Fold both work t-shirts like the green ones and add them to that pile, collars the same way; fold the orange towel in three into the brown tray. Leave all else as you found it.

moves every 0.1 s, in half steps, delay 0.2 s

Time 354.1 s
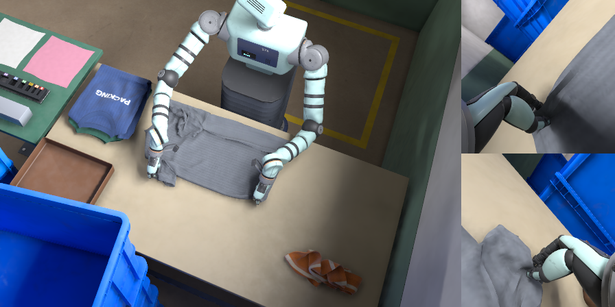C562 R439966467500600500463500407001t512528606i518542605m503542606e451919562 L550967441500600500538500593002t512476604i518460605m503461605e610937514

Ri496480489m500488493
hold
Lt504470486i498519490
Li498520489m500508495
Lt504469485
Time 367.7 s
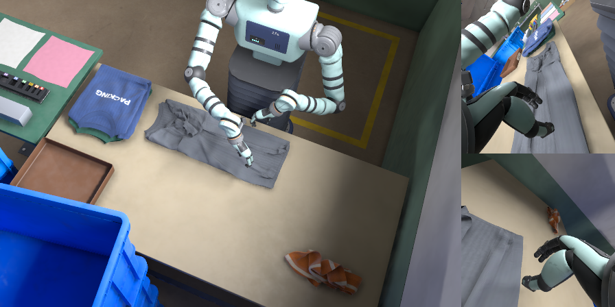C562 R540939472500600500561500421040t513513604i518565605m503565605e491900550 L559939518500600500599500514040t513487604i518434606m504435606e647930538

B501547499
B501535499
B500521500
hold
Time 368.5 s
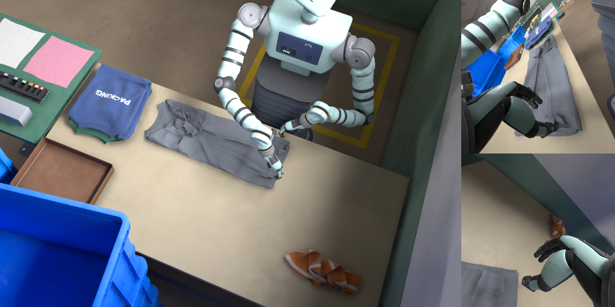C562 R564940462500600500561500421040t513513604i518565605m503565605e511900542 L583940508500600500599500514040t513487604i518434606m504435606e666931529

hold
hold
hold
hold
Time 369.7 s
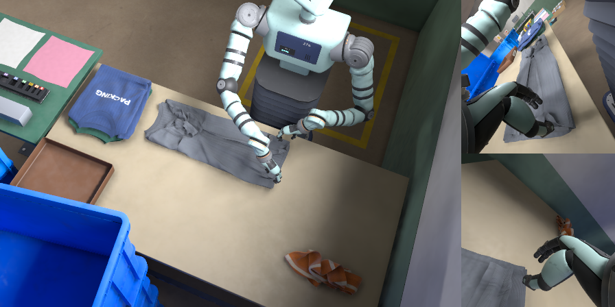C562 R564952462500600500569500427037t513515604i518564605m503564605e515904543 L583952508500600500600500504038t513486604i518435606m504435606e668933536

R500542500498490500500 L500542504498510500500
R500528502498492500500 L500530504498508500500
R500514504500496500500 L500514504500504500500
L498502502
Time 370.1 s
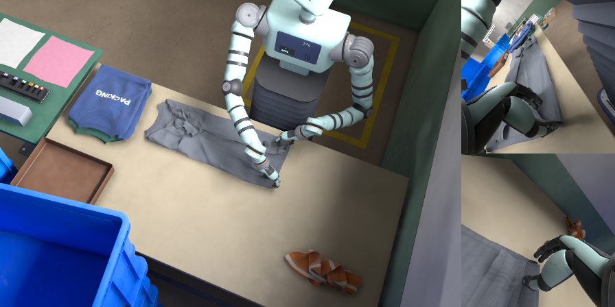C562 R564963461500600500575500434038t513514604i518564605m503564605e521905542 L583963508500600500600500495038t513486604i518435606m504435606e668934540

hold
hold
hold
hold
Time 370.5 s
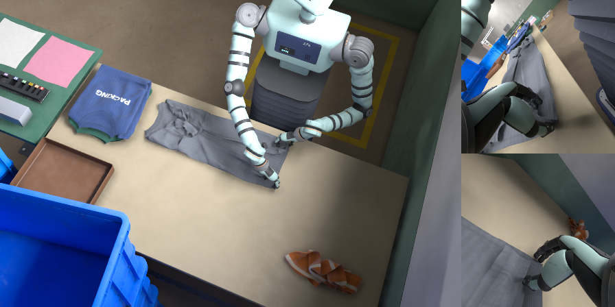C562 R564966461500600500576500436038t513514604i518564605m503564605e523906542 L583966509500600500600500493038t513486604i518435606m504435606e668934540

R500498502 L500500502
R500500502 L500502502
R500500502 L500504502
L500504502
R500500504 L500504502
Rt500500501 L502504502
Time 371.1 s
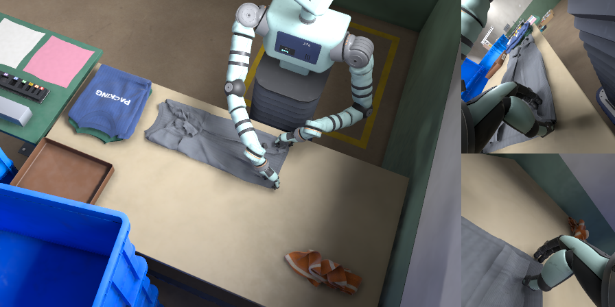C562 R564966461500600500576500436038t513514604i518564605m503564605e523905542 L583966508500600500600500493038t513486604i518435606m504436606e668934540

R500500502 L502504502i500501500
R498502502
hold
Rt500499500 Lm500499500
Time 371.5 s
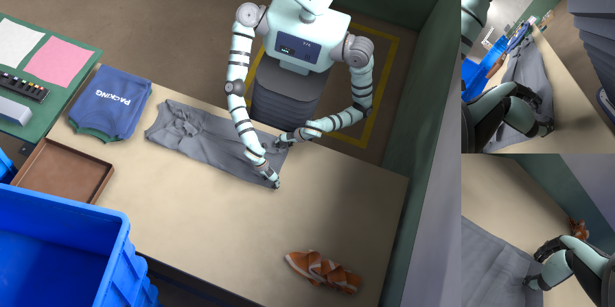C562 R564966461500600500576500435038t512514605i518564605m503564605e523906542 L583967509499600500600501493038t513486604i518435605m504436605e668934540

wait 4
R500502502t500505500i500496501m500496501 Lt500495500i500505500m500504500
Ri500496500m500496500
Ri500495500m500495500 Li500505500m500504500
Rt500506500i500494500m500494500 Lt500496500i500505500m500504500
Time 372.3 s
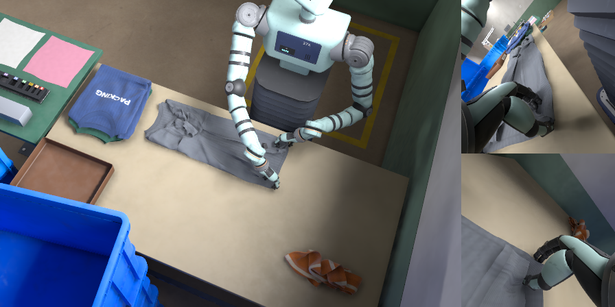C562 R564966461500600500576500435035t512515605i518563605m503563605e524905542 L583967509499600500600501493035t513484604i518436605m504437605e668934540

Lt500496500i500505500m500504500
Rt500506500i500495500m500495500 Li500506500m500504500
Rt501507500i500494500m500494500 Lt499496500i500506500m500504501
Ri500494500m500494500 Lt499496500i500506500m500504501
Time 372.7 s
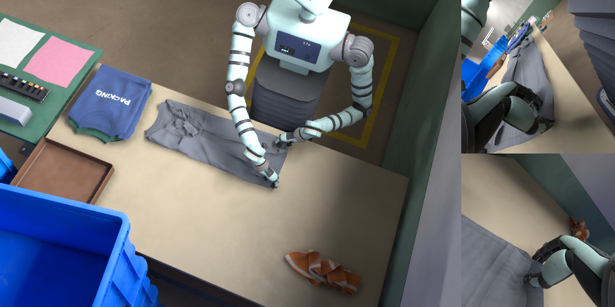C562 R564966461500600500576500435026t512518605i518557606m503557606e524905542 L583967509499600500600501493026t513479605i517440606m504441605e668934540

Rt501507499i500494500m500494500 Lt500496500i500506500m500505500
R500504502t501508499i500494499m500494499 Lt500496500i500507500m500505500
Rt500508499i500494499m500494499 Lt500495500i500507500m500505500
R500502502t500502500i500494500m500494500 Li500508499m500505500
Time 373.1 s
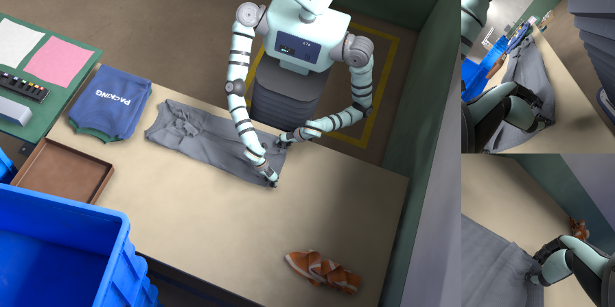C562 R564966461500600500576500435016t512522605i518550606m503550606e524905542 L583967509499600500600501493018t513476605i517445606m504446605e668934540

Rm500495500 L502504500t500495500i500508499m500505500
Ri500495500m500495500 Lt500495500i500502499m500505500
Ri500494498m500494499 Lt500494500m500505500
Ri500494498m500493499 Lt500493499m500506499
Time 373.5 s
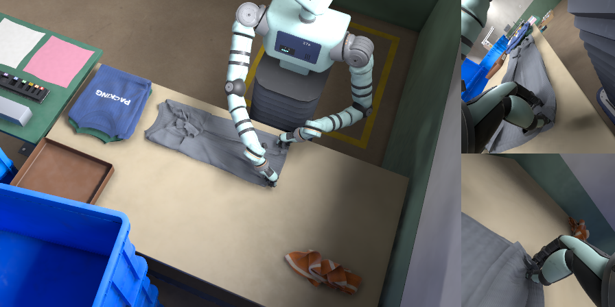C562 R564966461500600500576500435009t512524605i518545606m503545606e524905542 L583967509499600500600501493008t513472605i518451606m504451605e668934540

Rt501509498m500497498 Lt500492499m500506500
Rt502521493i499490496m501495496 Lt500492499m500501499
Rt504531487i498484492m501492494 Lt499494499m500501499
Rt504531486i497482491m501491495 Lt501486495i500508498m500506498
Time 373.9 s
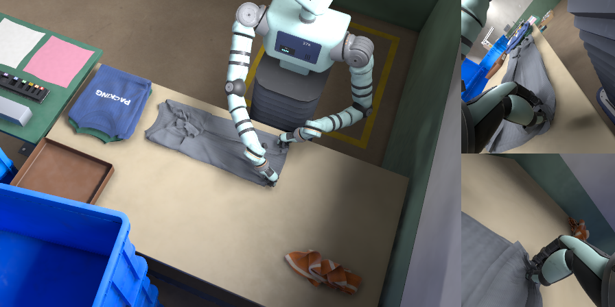C562 R564966461500600500576500436004t512525605i518540605m503541605e524905542 L583967509500600500600500493003t513468605i517450605m503455606e668934540

R500504502 Lt502476489i499515494m501510496
Ri497482490 Lt503469483i499520491m501513494
Rt505531486i497481490m502490495
R498502502
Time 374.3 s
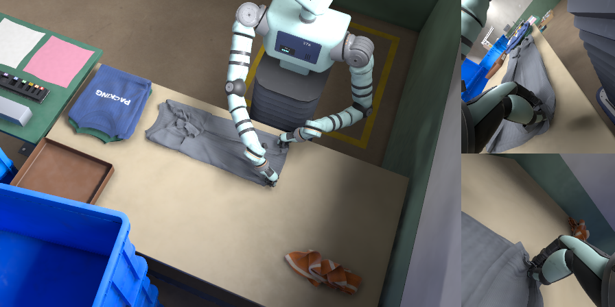C562 R564966461500600500576500436000t512528604i518540605m503541605e524905542 L583967509500600500600500493000t513466605i517452605m503455606e668934540

hold
R498504502t505532485i497481489m502489494
hold
hold
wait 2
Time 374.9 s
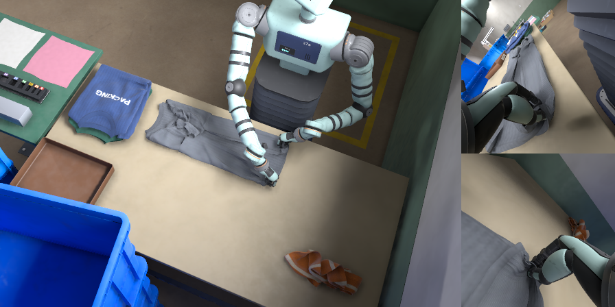C562 R564966461500600500576500436000t512528604i518540605m503540605e524905542 L583967509500600500600500493000t513466605i517452605m502455605e668934540

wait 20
R498490502 L502490502
R496476500 L500474502
R492458499 L498456504
R490442503 L493442507
R485434506 L491434511
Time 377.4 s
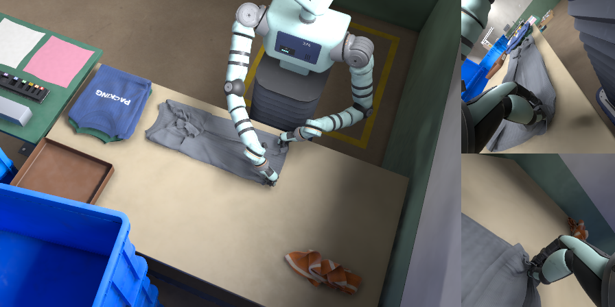C562 R564964461500600500576500435000t512528604i518540605m503540605e522905542 L583964509500600500600500493000t513465605i517452605m502455606e668934539

R483434508 L486434512500498500500e484492468
R479436509500502500500 L480436512e476494469
R472436511500506500500 L476436513500496500500
R466438514500506500500 L470438516500494500500
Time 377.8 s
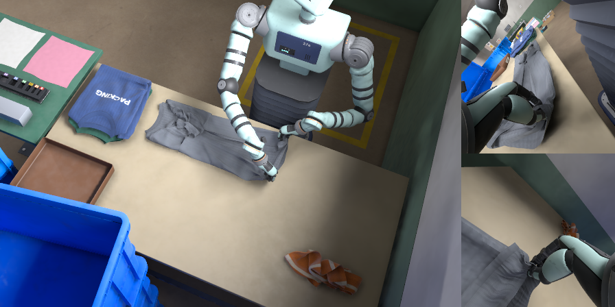C562 R561951461500600500576500435000t512529604i518540605m503540605e515903542 L581951510500600500600500494000t513465605i517452605m502455606e667932533

R462440515500504500500 L463442520
R460444517500504498500 L459446519500496500500
R462450517500504498500 L459450519500496500500e446488465
R468462516502504500500 L468460516502496500500
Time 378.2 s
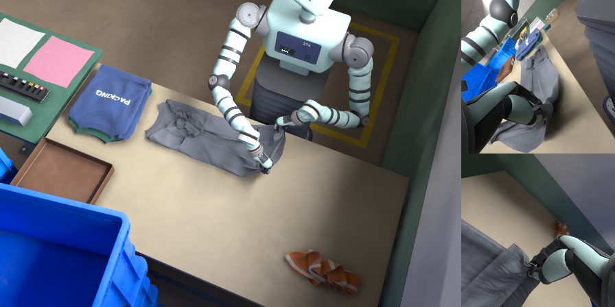C562 R554938464500600499574500433000t512529604i518540605m503540605e505899544 L575938513500600500600500497000t513465605i517452605m502455606e660929524

R476474511 L476472513
R487484506 L489486509
L498494504
hold
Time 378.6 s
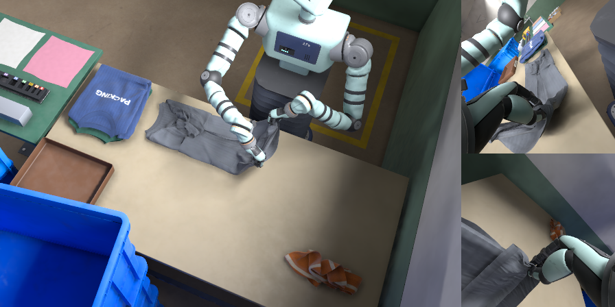C562 R547930467500600500572500431000t512529604i518540605m503540605e498897546 L567930516500600500600500500000t513465605i517452605m502455606e650927517

hold
hold
hold
R502498502
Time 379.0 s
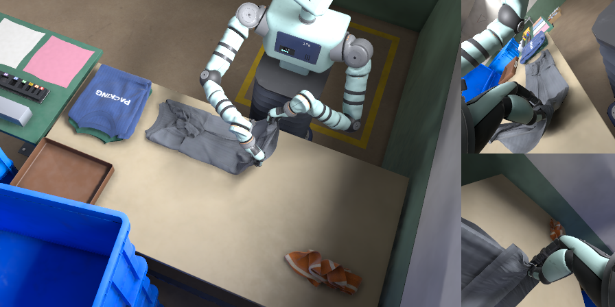C562 R546929467500600500572500431000t512529604i518540605m503540605e497896546 L567929516500600500600500500000t513465605i517452605m502455606e649926517

L502500502
R502498502
hold
hold
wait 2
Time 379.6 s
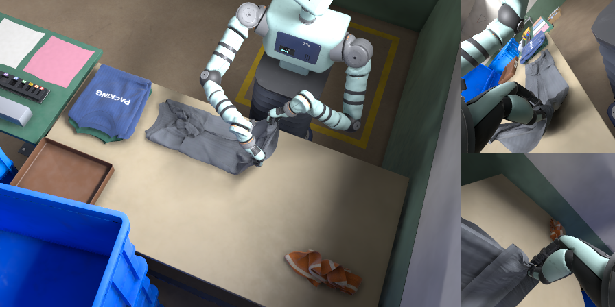C562 R546930467500600500572500431000t512529604i518540605m503540605e497896546 L567930516500600500600500500000t513465605i517452605m502455606e650927517

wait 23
B500495500
B500485500
B500474500
B500465500
B500456500
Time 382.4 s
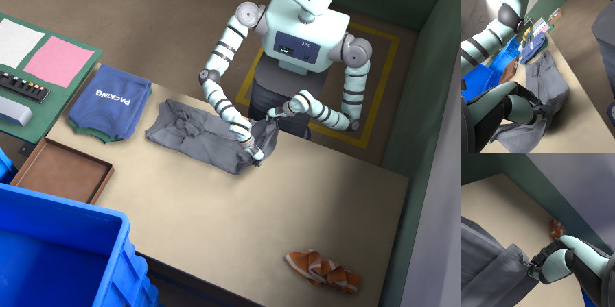C562 R544930468499600501572501431000t512529604i518540605m503540605e495896548 L564930517500600501600500500000t513465605i517452605m502455606e647927518

B499448500
B499442500
B500438500
B500435499
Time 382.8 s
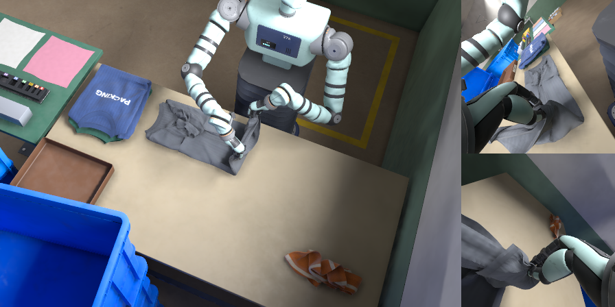C562 R523930477500600500572500431000t512529604i518540605m503540605e477896555 L544930526500600501600500500000t513465605i517452605m502455606e629927525

L498498502 B499434499
B499435500
B500437500
B500441500
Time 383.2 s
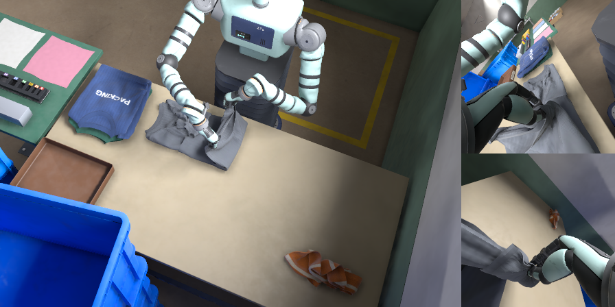C562 R497930488500600500572500431000t512529604i518540605m503540605e451896566 L517930537500600501600500500000t513465605i517452605m502455606e603927536

B500447500
B500454500
B500462500
B499472500
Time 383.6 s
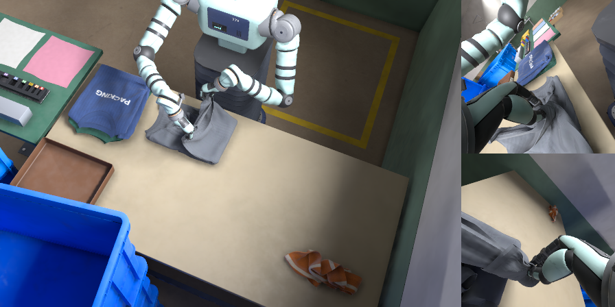C562 R473930498500600500572500431000t512529604i518540605m503540605e427896576 L493930547501600500600499499000t513465605i517452605m502455606e579927546

B499482499
hold
hold
hold
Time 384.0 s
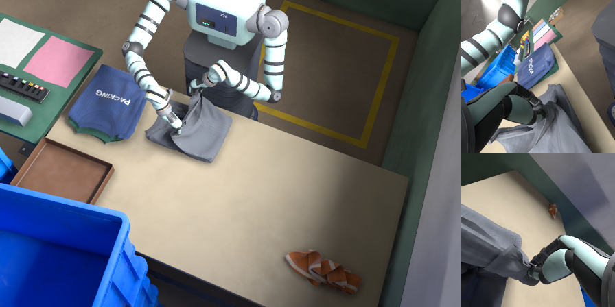C562 R462929502500600500572500430000t512529604i518540605m503540605e415896581 L483930552501600500600499499000t513465605i517452605m502455606e567927552

hold
hold
hold
hold
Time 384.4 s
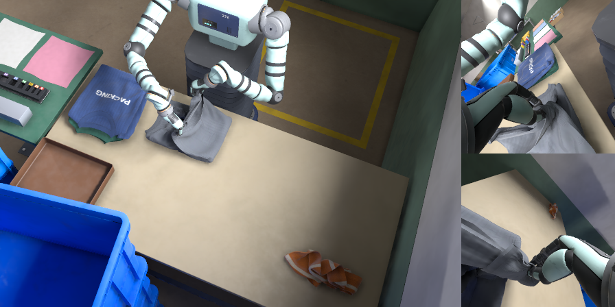C562 R464930501500600500572500430000t512529604i518540605m503540605e415896581 L484930551500600501600500499000t513465605i517452605m502455606e567927551

hold
hold
hold
hold
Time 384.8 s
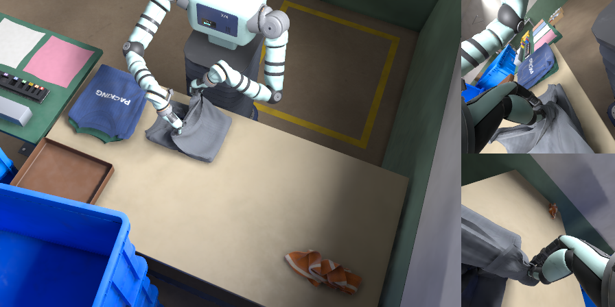C562 R463930502500600500572500430000t512529604i518540605m503540605e415896581 L484930551500600500600500499000t513465605i517452605m502455606e567927551

hold
hold
hold
R493504505 L493504505
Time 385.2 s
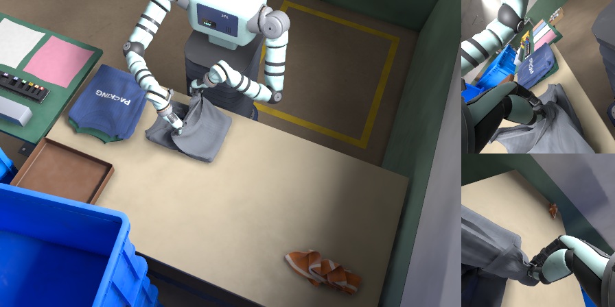C562 R463930502500600500572500430000t512529604i518540605m503540605e415896581 L484930551500600500600500499000t513465605i517452605m502455606e567927551

R483512508500502500500 L483512510500498500500
R473520509500504500500 L472520513500496500500
R466526512 L466528516498496500500
R464534514498504500500 L464534516498496500500
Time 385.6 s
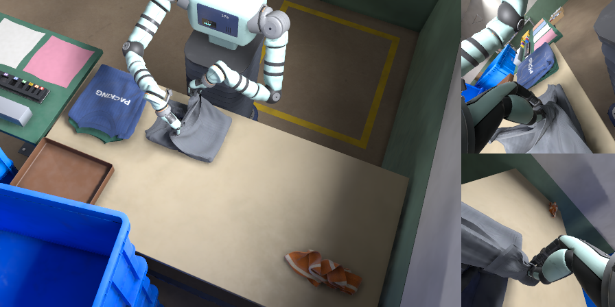C562 R461932502500600500571500430000t512529604i518540605m503540605e414897583 L481932552500600501600500500000t513465605i517452605m502455606e565927552

R464538514498506500500 L466538514500494500500
R468540512 L468540514500494502500e482518534
R472542513500504502500 L472542513498496502500e488514529
R476546513500506502500 L477544509498496500500e498502504
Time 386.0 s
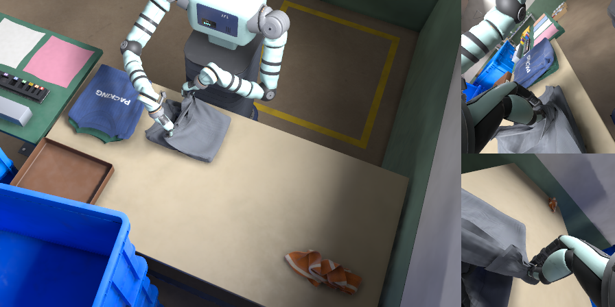C562 R453940505501600500569499427000t512529604i518540605m503540605e411902588 L473941555501600500600499504000t513465605i517452605m502455606e560931558

R480546512500506500500 L479546507500494500500e503498494
R483546510500504500500 L481546506500494502500
R487544510500504500500 L485542506500494502500
R491534509500504500500 L489534505
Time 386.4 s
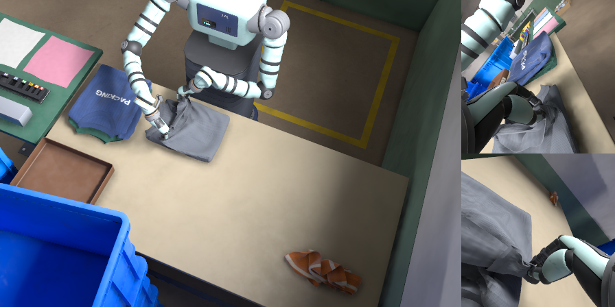C562 R448951507500600500566500425000t512529604i518540605m503540605e410906592 L468951557501600500600499508000t513465605i517452605m501455606e559932560

R495524507500504502500 L494524503
R500510504 L498512502
hold
L502498502500498500500
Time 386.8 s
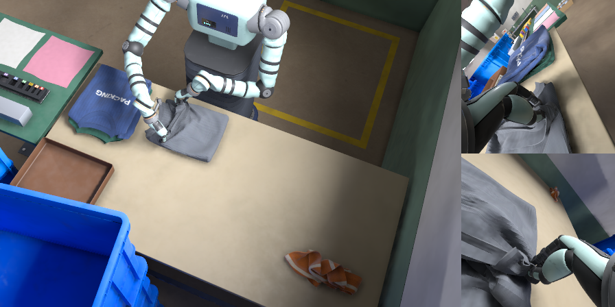C562 R446958509500600500564500423000t512529604i518540605m503540605e411910595 L465959557500600499600500510000t513465605i517452605m502455606e559933563

hold
hold
hold
hold
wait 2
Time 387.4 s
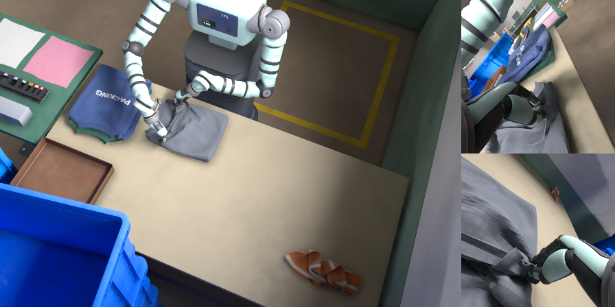C562 R446958509500600500564500423000t512529604i518540605m503540605e411910595 L465959557500600500599500510000t513465605i517452605m501455606e559933564

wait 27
Rt504527488i498484491m501492495 Lt503475487i500515493m502509495
Rt502510497i499501499m500506500 Lt501493496i500501499m502497499
Rt501489500i500520501m500519501 Lt500515499i500486500m501483500
Rt501481501i500525501m500522501 Lt499523500i498481500m501479500
Rt501478500i500522499m501518499 Lt499527500i499479500m501481500
Rt500487500i500514499m500513499 Lt499516500i499489500
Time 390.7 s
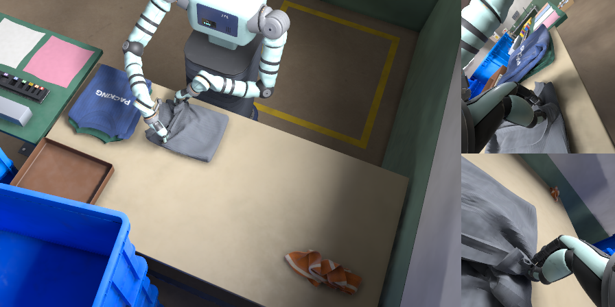C562 R446958509500600500564500423011t513527604i518550606m503551606e411910595 L465959557500600500599500511011t514470604i518446605m503446605e559933564

Rt500496499i500506499 Lt500506500i500497500m501496500
Ri500502500m500504500
Lt500499500
hold
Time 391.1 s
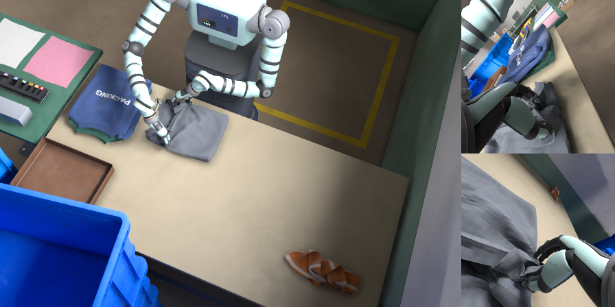C562 R446959509500600500564500423044t513511604i518568605m503568605e411910595 L465959557500600500599500511045t513490604i518432605m504432605e559933564

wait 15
R500486502 L500484502e497494490
R498472502 L500472502500498500500e495490479
R498462504 L498462502500496500500e492484471
R498454504500500498500 L496454503502494500500e487486476
R496450503 L496450503502494502500e482490484
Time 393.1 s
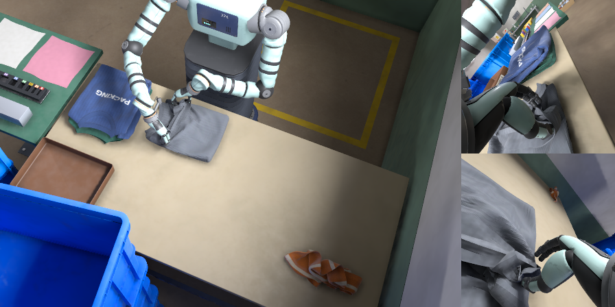C562 R445955509500600500564500423044t513511604i518568605m504568605e409908595 L465955557501600500599500512044t513489604i518432605m504432605e558931560

R495454505 L496454503500494502500e483486478
R498460504 L498460504500496500500e485482472
R498468502 L500468502500498500500e489482474
R500482502 L500482502500498500500e494490485
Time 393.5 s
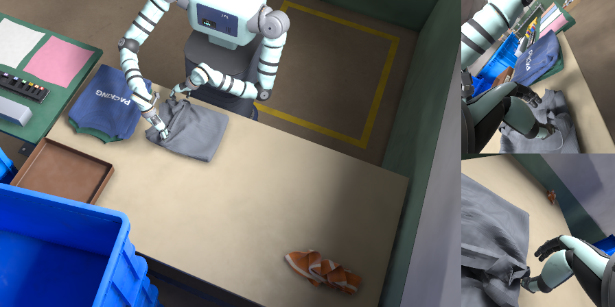C562 R444946509501600500564499423044t513511604i518568605m504568605e406905595 L464946558500600500599500516044t513489604i518432605m504432605e555930557

R502492502
L502496502
hold
hold
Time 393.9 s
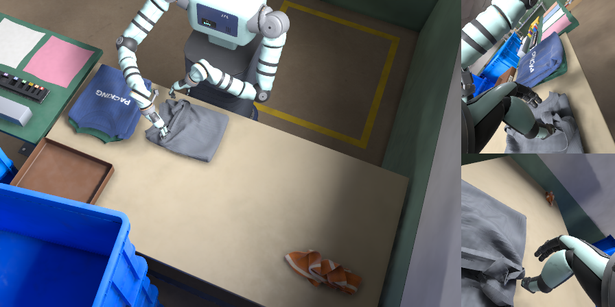C562 R444942509501600500564499423044t513511604i518568605m504568605e405903595 L463942558500600500599500517044t513489604i518432605m504432605e553927553

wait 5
R502496500 L502498498500496500500
R502496498 L505496495500492500500
R500496496 L505496493500490500500
R500496496 L507496493500488500500
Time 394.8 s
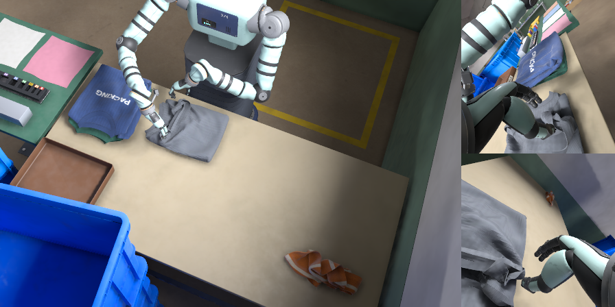C562 R444942509501600500564500423044t513511604i518568605m504568605e405903595 L463942558500600500598500518044t513489604i518432605m504432605e553927553

R503496494 L507496491500486500500
R503496494500502500500 L507496489500482500500
R503496492 L510496485500480500500
R503496492500502502500 L510498483500478500500
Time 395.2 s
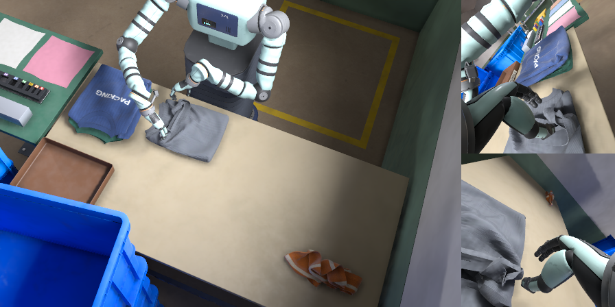C562 R444942508501600500564500423044t513511604i518568605m504568605e406903594 L464942556500600500596500527044t513489604i518432605m504432605e554928554

R501496490 L510498481498476500500e502498496
R501496490500502500500 L512496481498474500500e506492485
R503494488 L513496479500472500500e503496494
R503494488500502500500 L513496479500472500500e497504508
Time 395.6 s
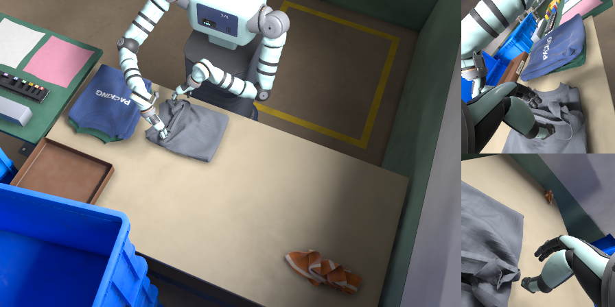C562 R444942506500600500563500422044t513511604i518568605m504568605e407902592 L466942552500600500590500543044t513489604i518432605m504432605e554929556

R501496490500504500500 L513496479500472500500e495508511
R501496490 L513496479500470500500e496502501
R501494488 L513496479498470500500e497494492
R503494488498502502500 L513496479498470500500e497496496
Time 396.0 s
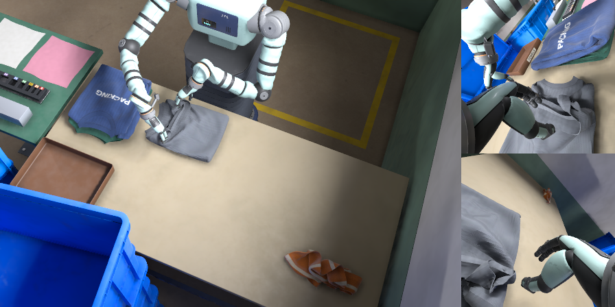C562 R444942503501600501561500421044t513511604i518568605m504568605e408902590 L469942547500600501579500561044t513489604i518432605m504432605e554929556

R503496488498504502500 L513496479500472500500e494496497
R503496488500504500500 L513496479500472500500e495494491
R501494488 L513496477500470500500e494490487
R501496488500502500500 L511496477500470500500e493492489
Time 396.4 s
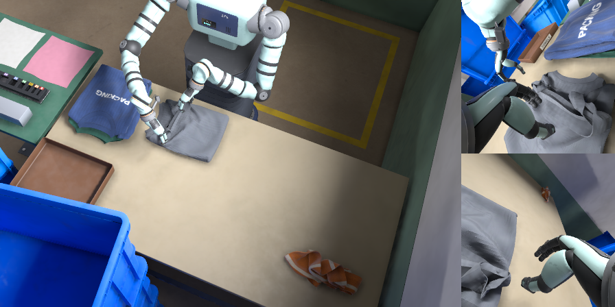C562 R444942500500600500560500420044t513511604i518568605m504568605e410901588 L471941542500600500563500578044t513489604i518432605m504432605e554929556

R503496488 L511494479498472500500e490500501
R503496490500502502500 L513494479498472500500e486506514
R501494490 L513496479500470500500e483510520
R501494490500502500500 L512496481500470500500
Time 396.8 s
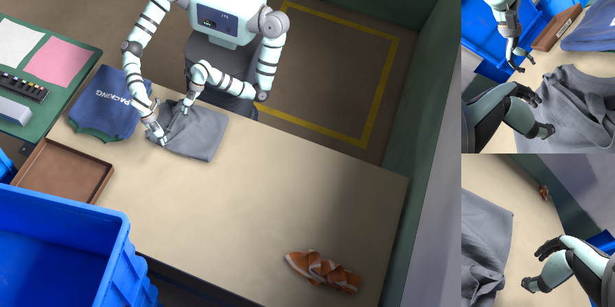C562 R444941497500600500559500419044t513511604i518568605m504568605e412900585 L474941536500600500544500590044t513489604i518432605m504432605e552928554

R503496488500504500500 L513496479500472500500
R501494488 L513496477498472500500
R501494488 L513496479498470498500
R503496490498502500500 L511496479500470498500
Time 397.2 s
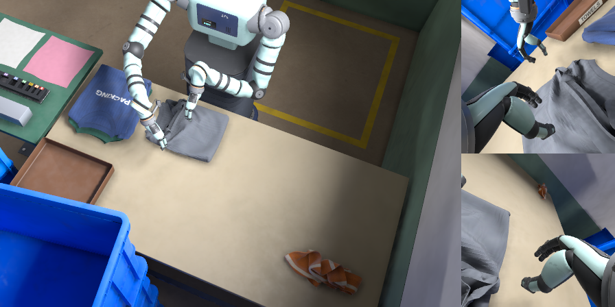C562 R445941494500600501557500418044t513511604i518568605m504568605e414898583 L476941531499600501523500597044t513489604i518432605m504432605e548930560

R503496490498504500500 L511496479500472500500
R501494488 L513496479498472500500e483498508
R503494488500502500500 L513496479498472500500e484494500
R503496490 L512496481500472500500e484492496
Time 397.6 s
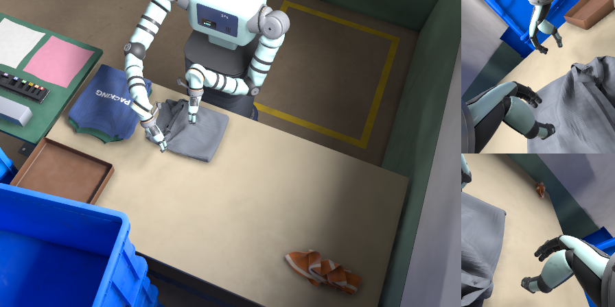C562 R445941491500600500555500417044t513511604i518568605m504568605e417897580 L479940526500600501498499600044t513489604i518432605m504432605e542931565

R503496492500502502500 L512496481500474500500e487492494
R503496492 L508496483498478500500e489492493
R501496492500502500500 L508496487498480500500e489494495
R501494494 L507496489500482500500e488496497
